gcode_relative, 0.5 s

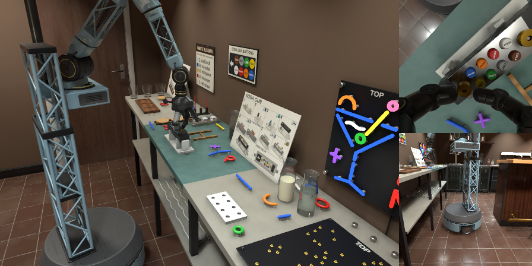R 450 -371 1014, 0 0 -100, 85 52 0, 21, tips 0 -23 158, 30 121 160, 0 21 160, -30 123 158. Base. Camera -291 -1567 1554, 54 76 -37, 81 -58 0

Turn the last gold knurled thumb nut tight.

G91 G1 X0.5 Y0.5 Z-0.2 A0.0 B0.0 C-1.8 S12.3
M100 (thumb) 0.0 0.3 0.2
M100 (index) 0.0 1.7 -1.4
M100 (middle) 0.0 -7.7 0.1
